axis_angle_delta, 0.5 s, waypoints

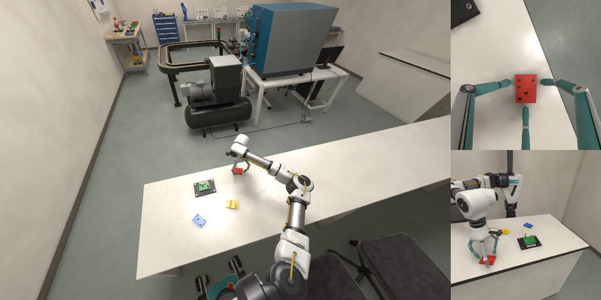R 653 -365 22, 0 0 -100, 45 -89 0, 76, tips 0 -44 199, 39 22 199, -39 22 199. Camera 145 -41 943, 59 -26 -76, -41 -91 0

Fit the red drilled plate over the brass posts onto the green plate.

position: 0.0 0.0 -1.0; rotation: 0.60 0.79 0.08 0.1; gripper: 5.9; thumb: 0.0 1.0 0.0; index: -0.8 -0.4 0.0; middle: 0.8 -0.4 0.0
